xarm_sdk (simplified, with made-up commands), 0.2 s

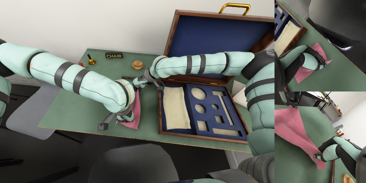R 476 -61 48, 0 0 -100, 22 97 0, 0, tips 15 33 105, 18 45 104, 4 43 103. L 317 42 73, 13 55 -83, 18 80 56, 0, tips 14 -32 105, 17 -45 104, 3 -42 102. Base. Head -7 44. Camera 201 -10 487, 52 -9 -85, -12 -99 3
right.set_servo_cartesian([475.9, -61.3, 48.2, -179.9, 0.0, 167.1])
right.set_gripper_position(0)
right.move_thumb(15.3, 32.7, 104.9)
right.move_index(17.5, 45.2, 104.3)
right.move_middle(3.8, 42.8, 102.9)
left.set_servo_cartesian([317.3, 42.3, 72.9, 145.6, 0.1, 167.0])
left.set_gripper_position(0)
left.move_thumb(14.1, -31.6, 104.7)
left.move_index(17.4, -44.6, 104.2)
left.move_middle(3.5, -42.0, 102.0)
base.move(0.0, 0.0, 0.0)
head.move(-7.2, 44.1)

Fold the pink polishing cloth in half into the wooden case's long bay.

right.set_servo_cartesian([476.4, -59.3, 47.5, -180.0, 0.0, 167.2])
right.move_thumb(15.5, 36.1, 103.9)
right.move_index(17.4, 42.1, 103.2)
right.move_middle(3.8, 42.4, 102.7)
left.set_servo_cartesian([315.7, 46.9, 60.1, 154.3, 0.0, 167.0])
left.move_thumb(14.7, -35.5, 103.5)
left.move_index(17.4, -42.2, 103.2)
left.move_middle(3.5, -41.9, 101.9)
base.move(0.0, -0.1, 0.0)
